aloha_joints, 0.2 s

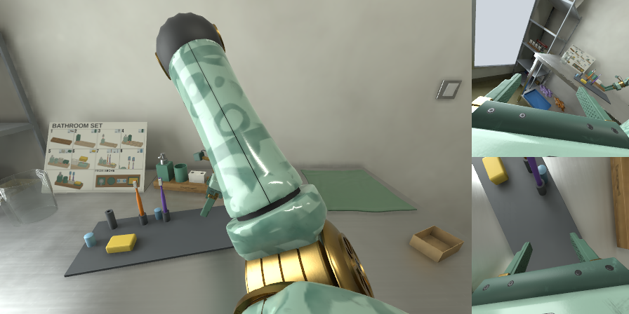R joints 155 19 115 116 54 61 -149, 336 -548 78, 41 10 -91, 24 -97 0, 76. L joints -18 38 62 130 -83 78 -47, 365 381 193, 74 -66 -12, -62 -74 26, 110. Torso joints 274. Base. Head -75 23. Camera 117 -89 445, 24 -89 -38, -96 -26 0
[-0.313, 0.667, 1.073, 2.274, -1.445, 1.367, -0.827, 1.00, 2.701, 0.337, 2.010, 2.030, 0.947, 1.065, -2.608, 0.69, 0.274, 0.000, 0.000, 0.000, -1.303, 0.395]

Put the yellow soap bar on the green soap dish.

[-0.312, 0.668, 1.073, 2.273, -1.445, 1.367, -0.828, 1.00, 2.695, 0.229, 2.109, 2.140, 1.033, 1.017, -2.620, 0.69, 0.274, 0.000, 0.000, 0.000, -1.303, 0.395]
